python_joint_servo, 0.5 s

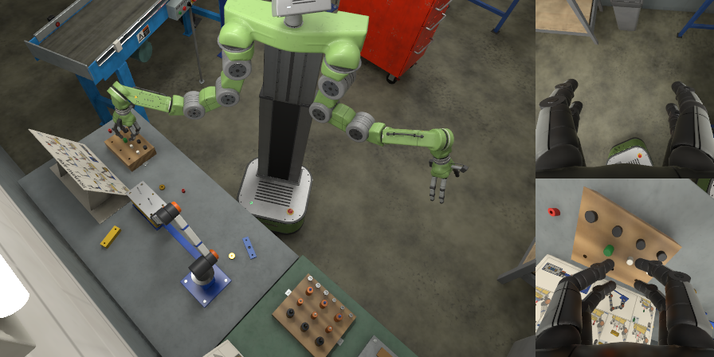R joints 71 16 34 65 135 135 -29, 274 -687 137, 14 -11 -98, 2 99 -11, 28, tips 19 -22 146, 18 22 147, -18 22 146, -18 -21 146. L joints 70 -8 82 47 36 -111 121, 269 718 261, 17 47 -87, 91 -42 -5, 126, tips 18 74 147, 18 -74 147, -18 -74 147, -18 74 147. Torso joints 744. Base. Camera 1137 137 1505, -50 -9 -86, -23 97 4
right.servo_j([1.243, 0.271, 0.599, 1.140, 2.363, 2.364, -0.506])
right.gripper.move(0.028)
right.move_thumb(0.019, -0.022, 0.146)
right.move_index(0.018, 0.022, 0.147)
right.move_middle(-0.018, 0.022, 0.146)
right.move_ring(-0.018, -0.021, 0.146)
left.servo_j([1.223, -0.134, 1.426, 0.826, 0.631, -1.945, 2.107])
left.gripper.move(0.126)
left.move_thumb(0.018, 0.074, 0.147)
left.move_index(0.018, -0.074, 0.147)
left.move_middle(-0.018, -0.074, 0.147)
left.move_ring(-0.018, 0.074, 0.147)
torso.move(0.744)
base.move(0.000, 0.000, 0.000)

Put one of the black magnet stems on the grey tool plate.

right.servo_j([1.335, 0.724, 0.227, 0.783, 2.401, 2.141, 0.174])
right.move_index(0.018, 0.022, 0.146)
right.move_middle(-0.018, 0.022, 0.147)
right.move_ring(-0.018, -0.022, 0.146)
left.servo_j([1.223, -0.134, 1.424, 0.826, 0.629, -1.943, 2.107])
